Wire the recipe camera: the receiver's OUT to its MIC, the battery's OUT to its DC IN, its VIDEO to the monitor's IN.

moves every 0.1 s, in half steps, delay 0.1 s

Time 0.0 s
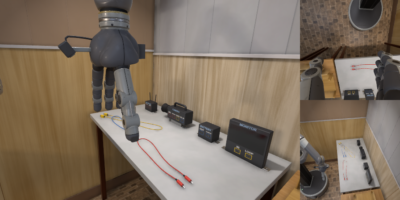C516 R479537335500600500456500590152t500408676i530590678m500590678r470590678e402406346

hold
Ri500503499r500503499
Ri500513494r500513494
Ri500520490r500520490
Ri500528483r500528483
Ri500522485r500522485
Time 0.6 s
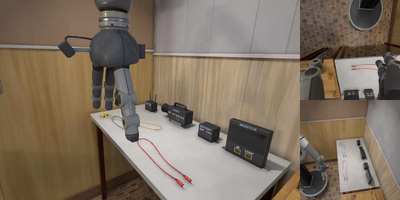C516 R479537335500600500456500590152t500408676i530610669m500590678r470610669e402406346

Ri500512491r500512491
Ri500506494r500506494
hold
Rt500501500m500499500
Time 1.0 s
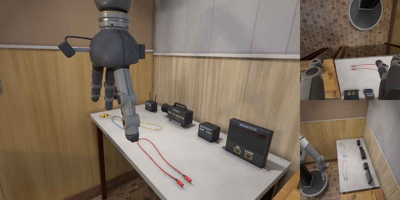C516 R479537335500600500456500590152t500407676i530621660m500590678r470621660e402406346

Rt500509500m500491500
R500498500t500512500m500488500
Rt500511500m500489500
Rt500509499m500490499
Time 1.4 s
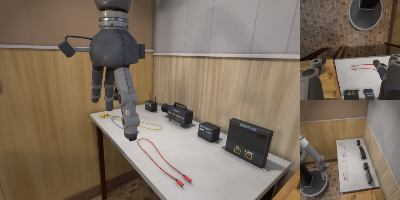C516 R479536335500600500456500590137t500418676i530619662m500578679r470619662e402406346

Rt500507499m500489499
Rt500507499m500489499
Rt500507500m500488500
Rt500507500m500487500
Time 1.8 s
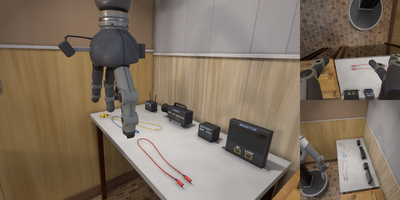C516 R479536335500600500456500590115t500427676i530619662m500565678r470619662e402406346

Rt500508500m500487500 B502500502
Rt500509500m500488500 B509500509
Rt500509500m500488497 B520500519
Rt500509500m500488492 B532501529
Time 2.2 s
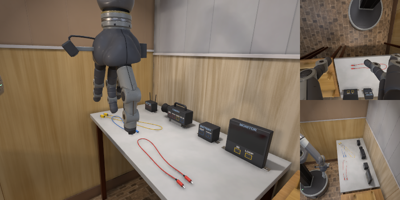C516 R482536340500600500453500588091t500435676i530619662m500550677r470619662e406406349

R504502505t500509500m500487487 B542501539
Rt500510500m500487486 B550502546
R501500503t500510500m500489490 B556503552
Rt500510498m500490495 B561503556
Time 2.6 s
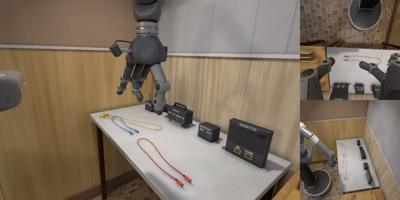C516 R500536370500600500441500581064t500445676i530619662m500532662r470619662e422406368

Rt500512491m500491498 B564503557
Rt500512487m500488499 B565503559
Rt500512484m500495500 B564504559
Rt500511489m500495500 B560503555
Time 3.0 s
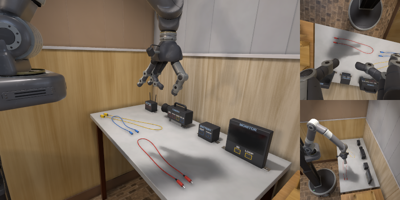C516 R515536407500600500429500571040t500459667i530619662m500522660r470619662e437406388

Rt500509494m500496500 B555503549
Rt500507498 B548502543
Rt500506500m500498500 B539502535
Rt500506501 B529501526
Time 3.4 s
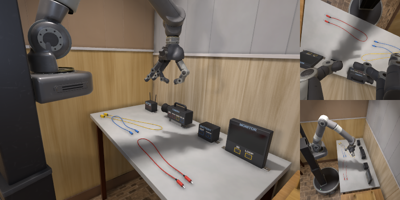C516 R524537446500600500419500559024t500470657i530619662m500518660r470619662e451406418

R498498496t500506500 B518501516
Rt500505500
Rt500505500
R499498494t500505500
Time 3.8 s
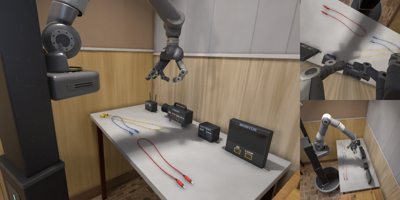C516 R525537452500600500417500556019t500476658i530619662m500518660r470619662e452406424

Rt500501499i500505496m500497499r500505496
Rt500504497i500502498m500491496r500502498
Rt500501499i500505496m500498499r500505496
Rt500502501i500505496m500503501r500505496
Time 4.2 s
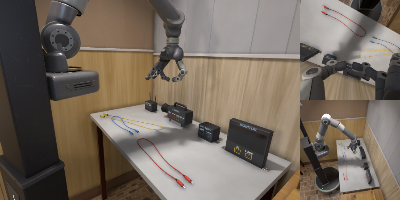C516 R524536452500600500417500556010t500479657i530620661m500513658r470620661e452406423

Ri500505496r500505496
Ri500503497r500503497
hold
R499502497500502500500i500502498r500502498
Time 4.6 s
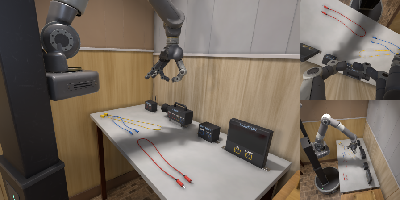C516 R524536452500600500417500556014t500480658i530623659m500517660r470623659e452406423

R500508488500508500500
R502520475499518502500
R502534456499530502500
R502546442499542502500
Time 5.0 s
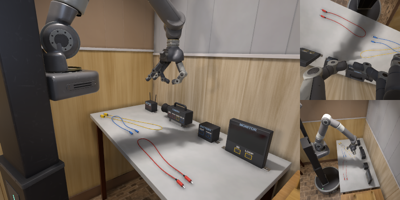C516 R524540448499600499423500564014t500481658i530623659m500518660r470623659e453407423

R503550433501548503500
R502554430501548503500
R502554430499550502500
R501554429499550502500
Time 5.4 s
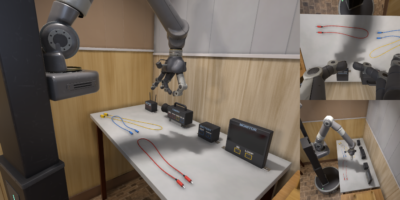C516 R525553431497600500456499590014t500481658i530623659m500518660r470623659e461410423

R502552430501548503500
R502554430501550503500
R502554430501550503500
R502554430501548503500
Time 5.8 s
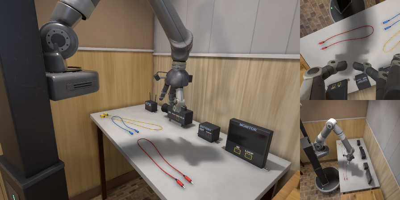C516 R525565416495600502494498600014t500481658i530623659m500518660r470623659e471416420

R502552430502548501500
R501554429502550501500
R501554429502550501500
R502554430502548501500e546538470
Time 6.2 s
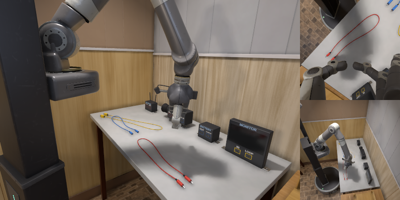C516 R526577400494600506532497595014t500481658i530623659m500518660r470623659e482423414

R502554430502548501500
R502552430502550501500
R501552429503550499500
R500554431503546499500
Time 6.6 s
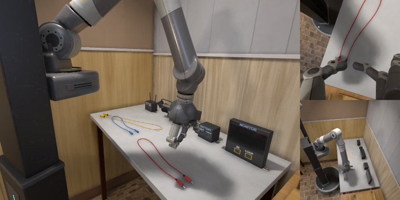C516 R526589385496599509565496576014t500481658i530623659m500518660r470623659e492433404

R500558438503542499500
R499558450503536499500
R500552467500526500500
R500542481498514499500
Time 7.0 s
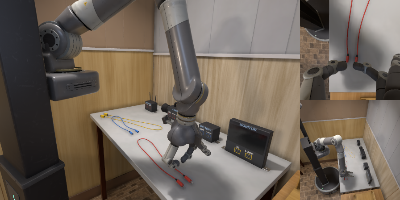C516 R526602373498599512583495555014t500481658i530623659m500518660r470623659e499443394

R500524496
hold
R500498500
hold
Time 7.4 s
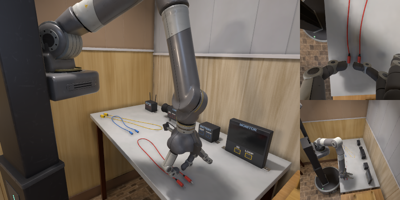C516 R526605373499599511585495553014t500481658i530623659m500518660r470623659e500445392

hold
R497514505
R495530511
R494544513500498500500
R496548514
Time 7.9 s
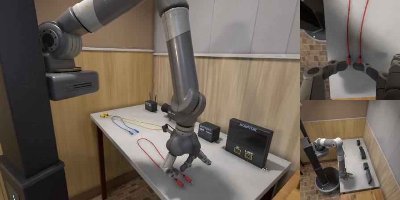C516 R526609374499599511584495553014t500481658i530623659m500518660r470623659e502449390

R496542509e515532488
R497530505e511524490
R499516502e505514492
Re500504496
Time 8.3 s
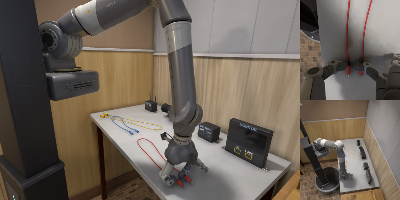C516 R525618376498599511584495554014t500481658i530623659m500518660r470623659e504455388

hold
hold
hold
hold
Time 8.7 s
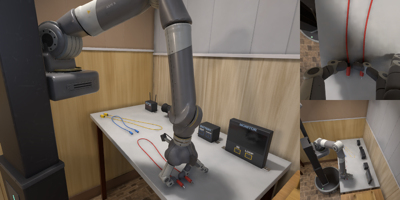C516 R525618376499599511584495554014t500481658i530623659m500518660r470623659e504455388

R498504499
R500506500
R500508500
R500500500t500499500 B500500500
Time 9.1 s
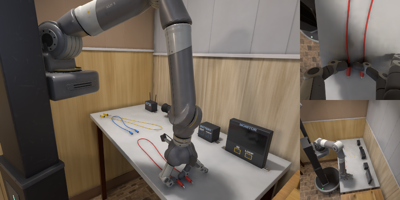C516 R525618376499599511584495554013t500481658i530623659m500517659r470623659e504455387

hold
Rm500500501
hold
hold
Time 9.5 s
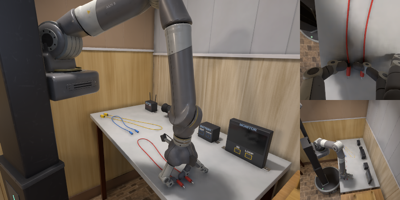C516 R525618376499599511584495554014t500480658i530623659m500518660r470623659e504455387

hold
hold
hold
R498498503
R497494505t500504500i500502498m500496500r500502498
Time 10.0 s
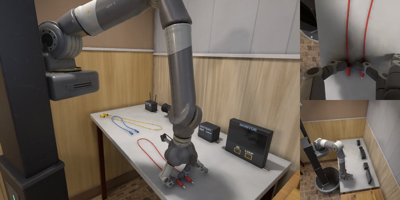C516 R525618376499599511584495554014t500480658i530623659m500517660r470623659e504455388

Rt500505500m500495500
Rt500505500m500495500
Rt500504500i500502498m500495500r500502498
Rt500504500m500495500
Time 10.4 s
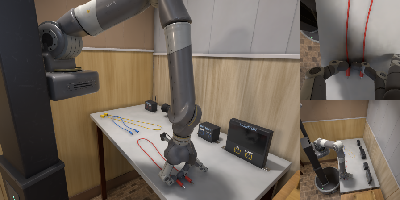C516 R524617376499599511584495554004t500485658i530622659m500512660r470622659e504454388

Rt500504500m500495500
Rt500504500m500496500
Rt500500499m500499499
Rt500503498i500502498m500494497r500502498
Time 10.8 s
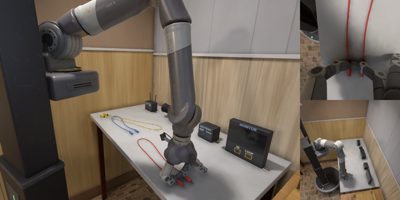C516 R524617376499599511584495554000t500487659i530622660m500509661r470622660e504454388

Rt500506496i500498502m500490494r500498502
Rt500508496i500494505m500487493r500494505
R499496502i500492506r500492506
R499480502i500491507r500491507
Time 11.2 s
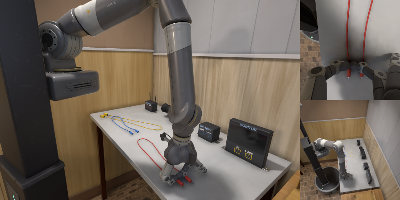C516 R524617376499599511584495554000t500487658i530616664m500508661r470616664e504454388

R499458502i500493505r500493505
R496430509500498500500t500508495i500493505m500487492r500493504
R494412525500494500500i500496502r500496502
R486426558500484500500i500497502r500495503
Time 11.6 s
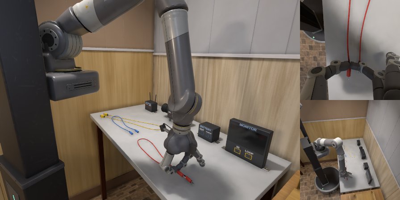C516 R524605378499599511583494555000t500487658i530609670m500508661r470608670e500446391

R479452589499478502500r500493504
R472478606499474502500i500496502r500493504
R471496612502472501500i500498501
R471502612502470501500i500498501r500497501e490492567
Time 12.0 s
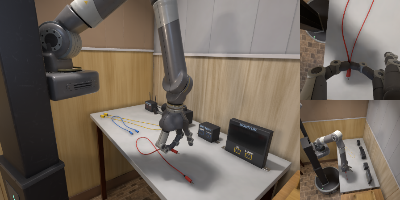C516 R518596401497599511571495571000t500487658i530604672m500508661r470601674e493434407

R473500611500470500500i500497502r500497501e487494575
R471500615500470500500
R471500615500472500500i500498501r500496502
R471500612500472500500
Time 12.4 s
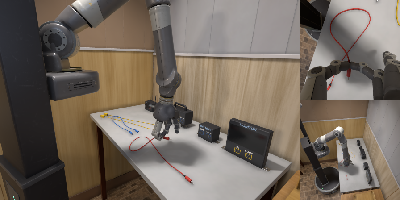C516 R512597426495599510553495585000t500487658i530602674m500508661r470597675e489433423

R471500612500470500500
R471500612502472501500i500499500
R471500612502472501500
R473498611500472500500i500498501
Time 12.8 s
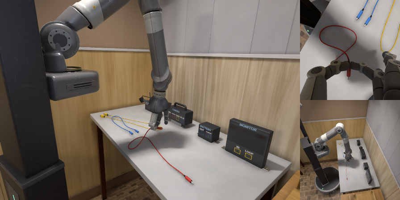C516 R505597451492599508533495594000t500487658i530600674m500508661r470595677e483433441

R472498613501472498500i500497501
R471500612501470498500
R472500610500470500500e447516578
R471500612500472500500i500497501
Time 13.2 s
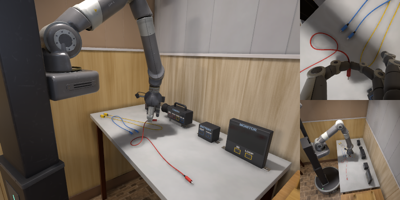C516 R500597472491599506513495599000t500487658i530598675m500508661r470595677e475435453

R469500614501472498500
R471500612501472498500
R473498611502472501500
R472500610502472501500
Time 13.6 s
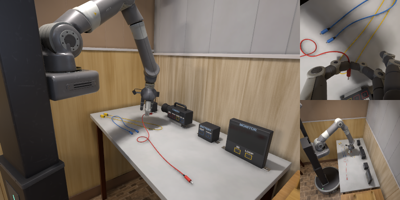C516 R493596501490599504489495599000t500487658i530595676m500508661r470595677e461441471

R472500610501470498500
R471500612501470498500
R471500612501472498500
R472500610503472499500e466546542
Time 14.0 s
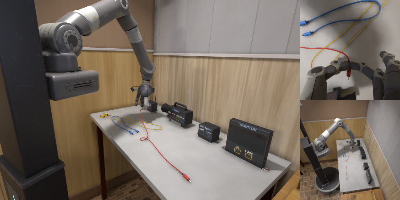C516 R486597525490599502467495594000t500487658i530595676m500508661r470595677e453449481

R473502611502472501500e468554542
R479512606500474500500e483564537
R490528596501478498500e494576534
R508548572503486499500
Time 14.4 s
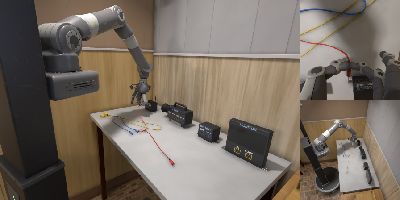C516 R482600549490599499449496586000t500487658i530595676m500508661r470595677e448463490

R520558551503492499500
R529548533
R529530521
R519514507
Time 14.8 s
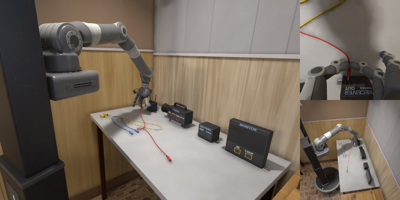C516 R487610557490599499446495584000t500487658i530595676m500508661r470595677e452480493

hold
hold
hold
R502500501
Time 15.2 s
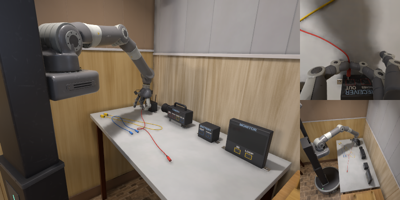C516 R488610558490600500446495584000t500487658i530595676m500508661r470595677e453480493

hold
hold
hold
R500498504499494502500
R499496509499490502500
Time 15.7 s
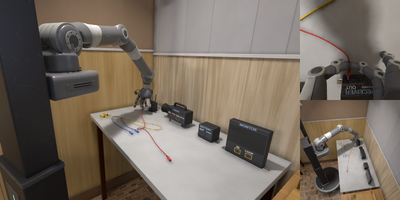C516 R488610558490599499444495583000t500487658i530595676m500508661r470595677e453481493

R502498508
R504502505500498500500
R507504504
R509506504
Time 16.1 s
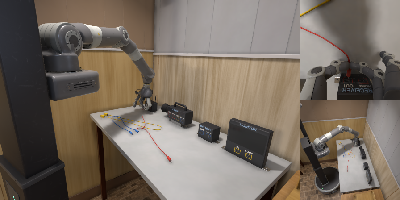C516 R488610559489599499442495581000t500487658i530595676m500508661r470595677e453483493

R508506505
R507506504
R507500504
R505494503
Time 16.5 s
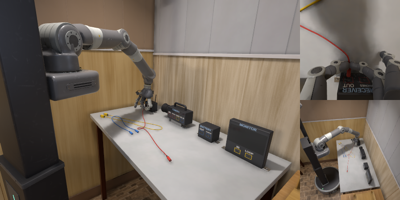C516 R490611560489599499442495581000t500487658i530595676m500508661r470595677e455486493

R507490504
R510492507
hold
hold
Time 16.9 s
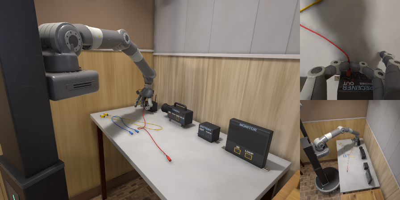C516 R491610561489599499442495581000t500487658i530595676m500508661r470595677e455487492

R505496503
R503496502
hold
hold
